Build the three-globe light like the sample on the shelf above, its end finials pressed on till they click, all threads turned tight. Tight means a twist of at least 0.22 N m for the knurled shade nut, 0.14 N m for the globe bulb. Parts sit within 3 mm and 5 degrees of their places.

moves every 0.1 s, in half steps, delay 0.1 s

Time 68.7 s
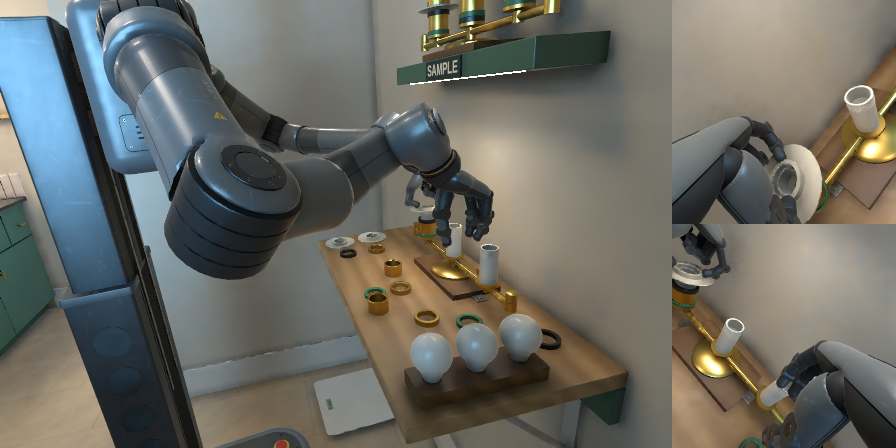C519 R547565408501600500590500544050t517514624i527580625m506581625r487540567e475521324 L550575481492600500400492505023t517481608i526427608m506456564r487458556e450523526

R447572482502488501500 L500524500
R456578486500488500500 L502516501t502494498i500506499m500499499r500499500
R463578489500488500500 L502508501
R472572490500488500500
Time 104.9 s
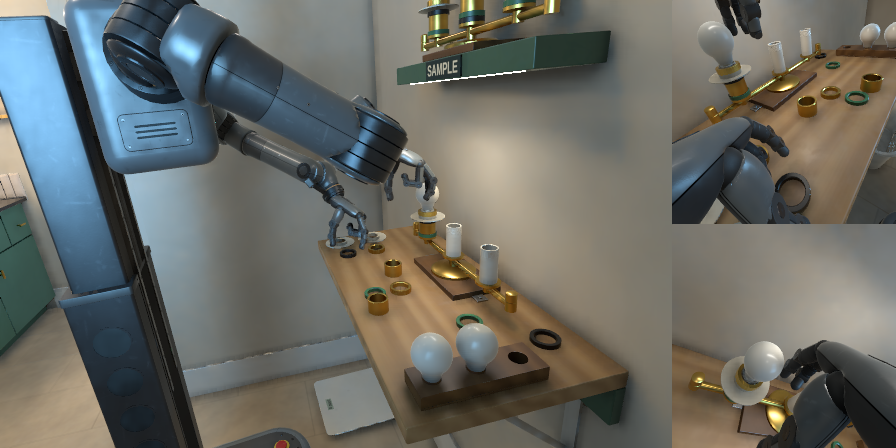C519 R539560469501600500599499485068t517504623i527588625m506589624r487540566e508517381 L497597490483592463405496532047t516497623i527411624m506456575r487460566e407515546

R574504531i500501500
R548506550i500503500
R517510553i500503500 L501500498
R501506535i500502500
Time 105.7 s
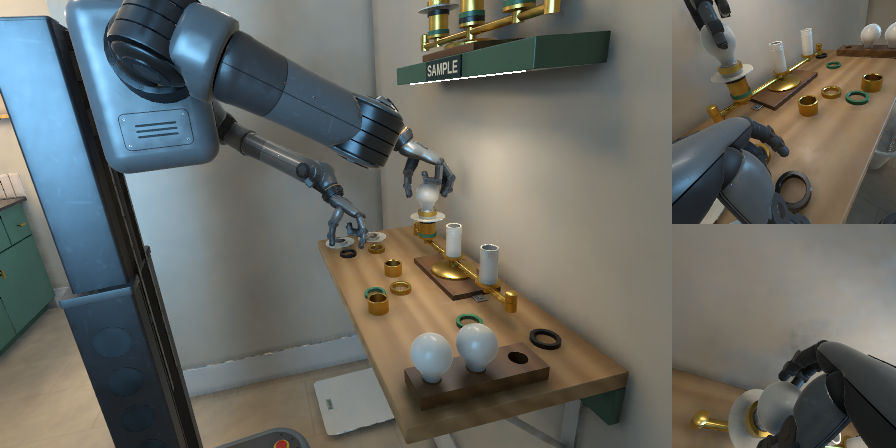C519 R551562479501600500599500486068t517504624i527589625m506589624r487540566e508515392 L497597490483592463405496532047t516497623i527411624m506456575r487460566e407516546

hold
R499500502500462500500t500497500i500503500m500503500e515488465
R500500500500422500500
R502500496500410500500m500502500
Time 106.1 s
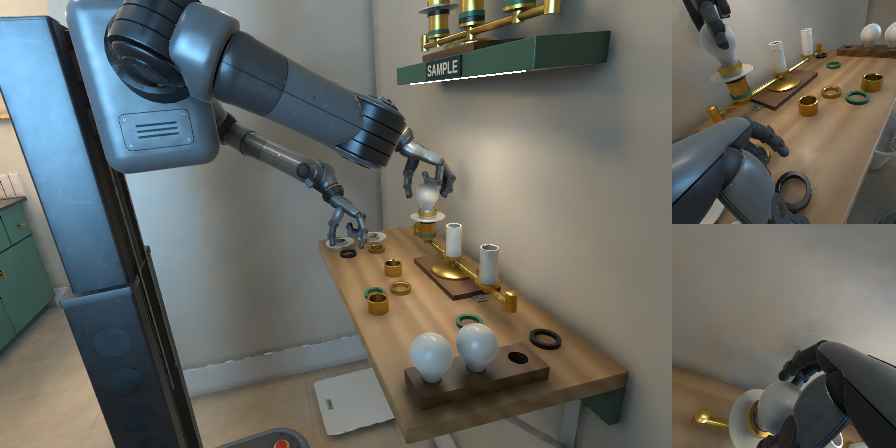C519 R551562479500600500600500498069t517504624i527590625m506590624r487540566e509514389 L497597491483591463405496532047t516497623i527411624m506456575r487460566e407516546

R500500496501408503500e518472430
R499500497501408503500
R500498500502414501500
R501498503503448499500
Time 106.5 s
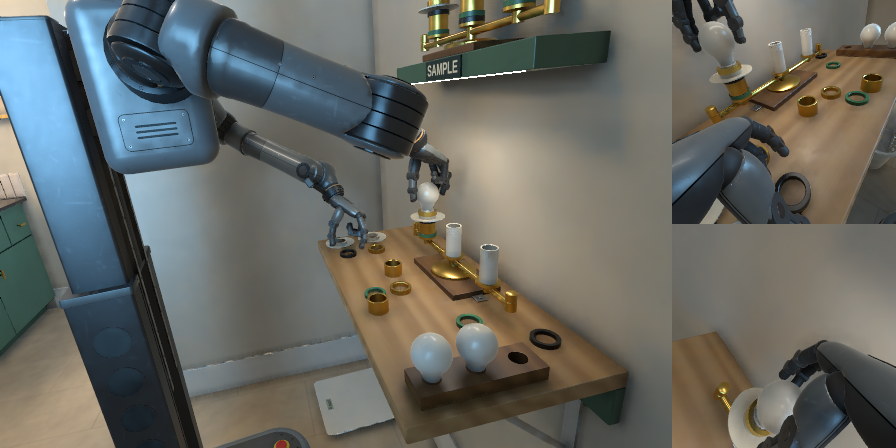C519 R551562478500600499573500568074t517502624i528592625m506592624r487540566e514506372 L497597490483592463405496532047t516497623i527411624m506456575r487460566e407516546

hold
R501500498500496500500
hold
R500498500
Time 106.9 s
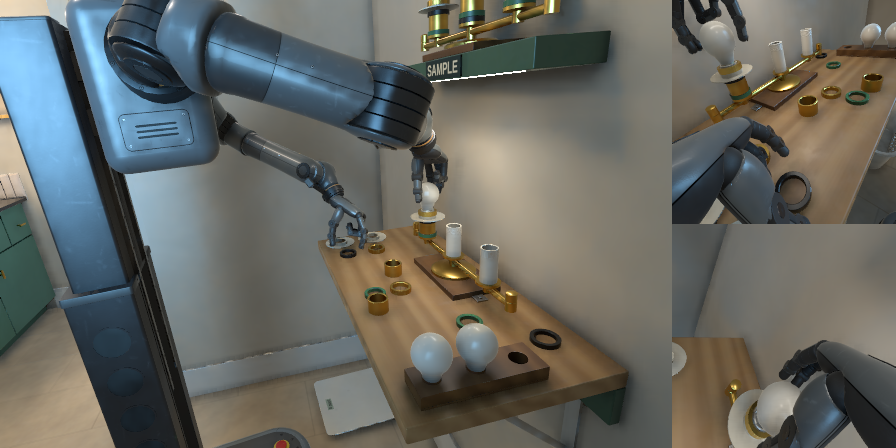C519 R551562479501600500561500579074t517502624i528592625m506592624r487540566e514505372 L497597490483591463405496532047t516497623i527411624m506456575r487460566e407516546

hold
hold
Rt500506500i500495500m500494500
Rt500512500i499489500m500489500
Rt500512500i499489500m500488500
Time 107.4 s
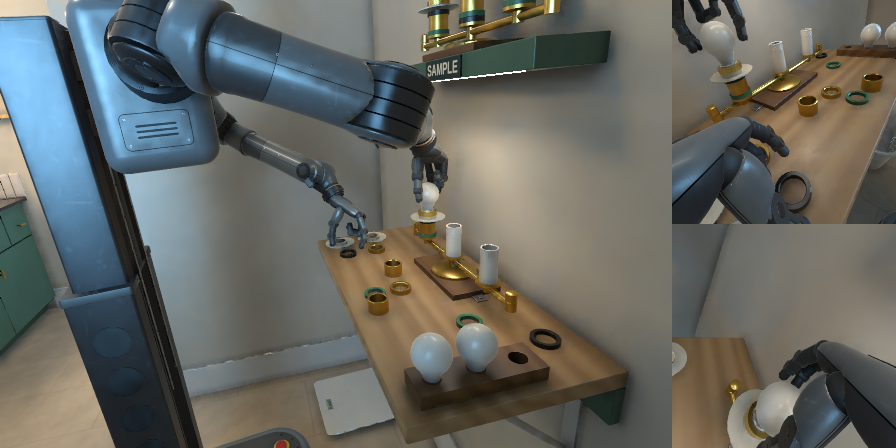C519 R551562479500600500561500579064t517506624i527587625m506587624r487540566e514505372 L497597490483591463405496532047t516497623i527411624m506456575r487460566e407516546

Rt500511500i499489500m500488500
R498502499t500501500i500501500m500499500
R500502500500508500500t500506500i500499500m500499500r500500499
R500502500500546500500t501513499i500497500m500497499r500500497e495516517
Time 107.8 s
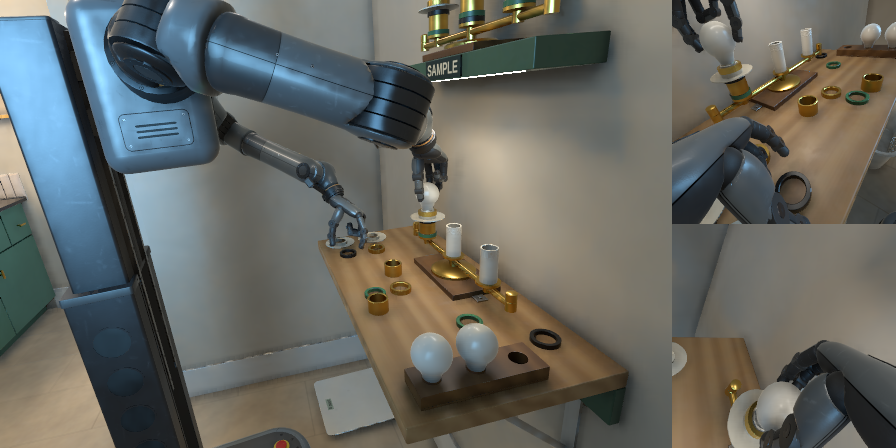C519 R551562479501600500562499578053t517511624i527581625m506581625r487540566e514505372 L497597490483591463405496532047t516497623i527411624m506456575r487460566e407516546

R500500500500586500500t501516498i500494499m500494498
R498498504500602500500i500494499r500500497
R501496503498608499500t503517498i499490499m500490498r500500497e479528580
R501496503499608497500t505517498i499490499
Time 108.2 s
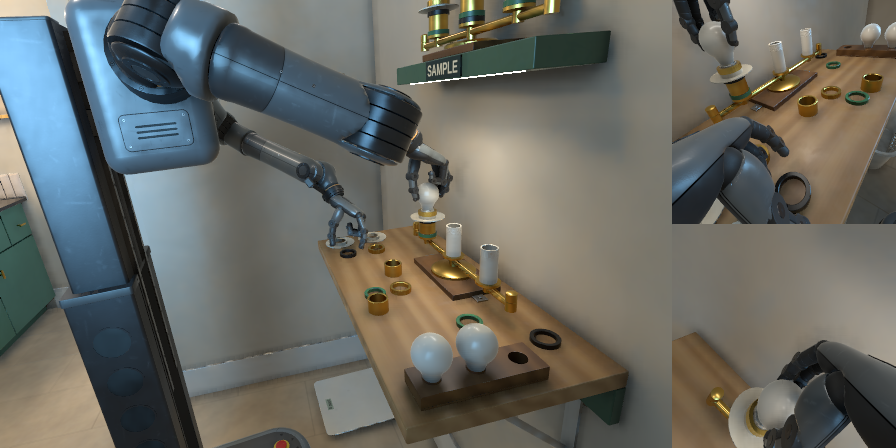C519 R551563478499600500596501528050t514514623i527581624m506580624r487540563e512511379 L497597490483592463405496532047t516497623i527411624m506456575r487460566e407516546

R502494501499602497500t506517498r500500497
R499494502499564497500t509518498m500492499r500500497
R498494504499524497500
Rt510518498r500501498
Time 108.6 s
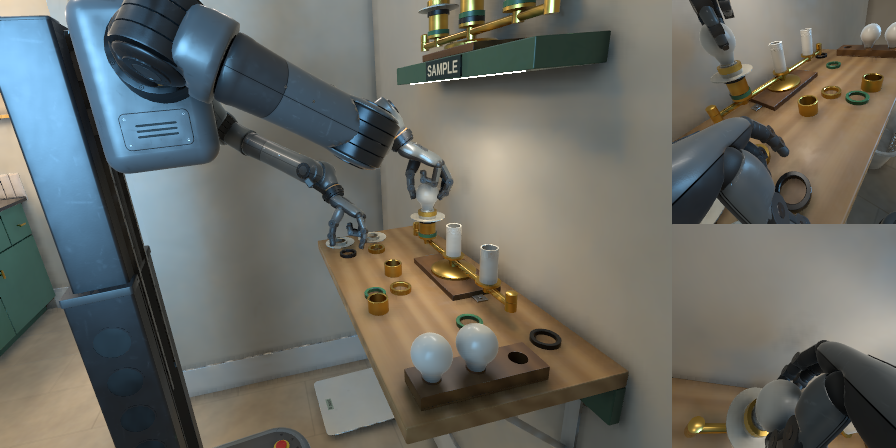C519 R551563478500600500595500470049t512514623i527580625m506579624r487540559e506515396 L497597490483591463405496532047t516497623i527411624m506456575r487460566e407516546

hold
Rt508514499i499493500m500494499
R500484504t502505500i500498500m500498500
R498470504t499500500i500501500m500501500r500499501e507486503
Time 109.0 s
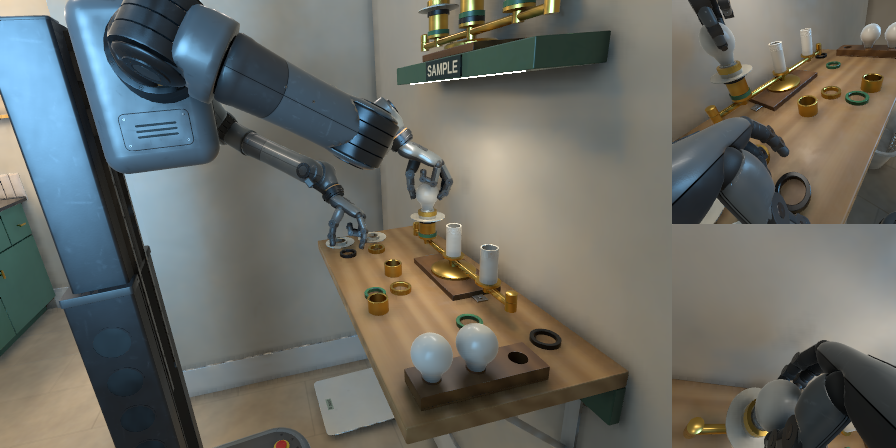C519 R551562478500600500595500470050t513513624i527581625m506579625r487541558e506515397 L497597490483592463405496532047t516497623i527411624m506456575r487460566e407516546

R495448502t499499500m500501500e513480501
R481436499t499498500i500501500m500502500
R453440487t501493500i501506500m500507500r500500503
R430448482t503489500i501511500m500512500r500500505
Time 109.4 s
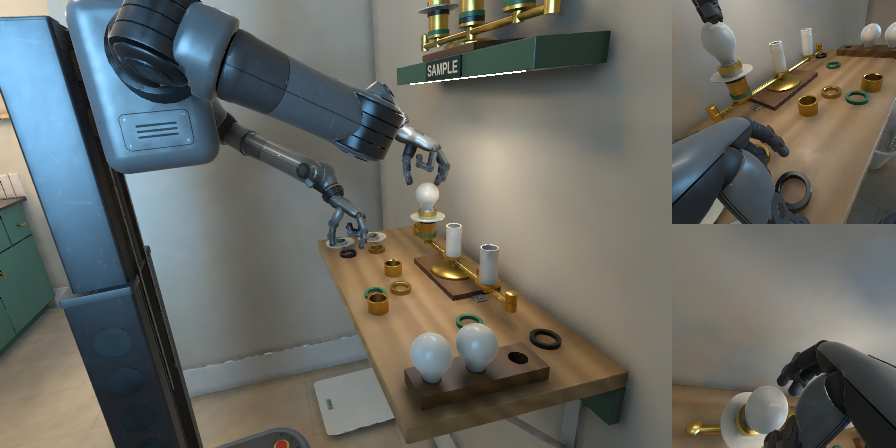C519 R547552478501600500595499469052t512512624i527581625m506581625r487540559e508513396 L497597490483591463405496532047t516497623i527411624m506456575r487460566e407516546

R423486481i501509500r500500506
R433524485t503494500r500500505e488526486
R458544491t502498500e489522491
R482544497r500500502e490516494
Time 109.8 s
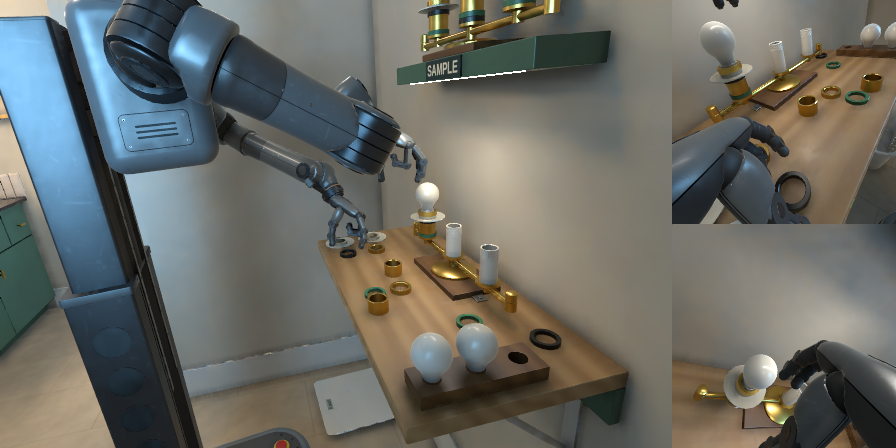C519 R532551475501600501595499470073t516502624i528591625m506591625r487540565e507517393 L497597490483591463405496532047t516497623i527411624m506456575r487460566e407516546

R494528500
hold
hold
hold
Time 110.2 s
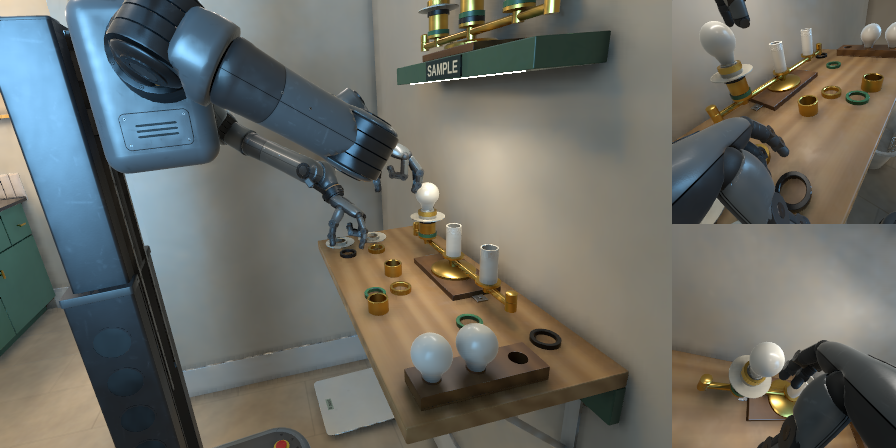C519 R531556474501600500595499469073t517502624i528591625m506592625r487540567e505519392 L497597490483591463405496532047t516497623i527411624m506456575r487460566e407516546

Ri500501500m500499500
Rt500497500i500504500m500487497
Rt500491500i501509500m500465482
Rt500487499i501512499m500458464
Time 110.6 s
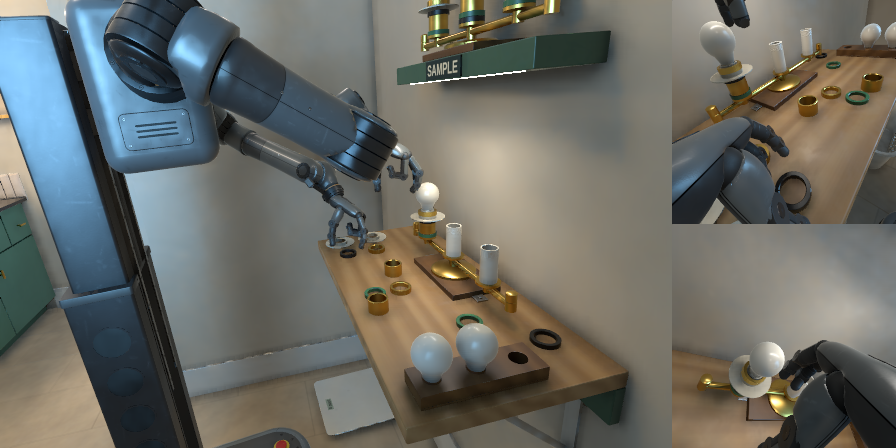C519 R531556474501600500595500469071t516498624i528596625m506576620r487540567e505519392 L497597490483591463405496532047t516497623i527411624m506456575r487460566e407516546

Rt501489498i501510499m500467455
hold
Rm500496485
Rm500499496
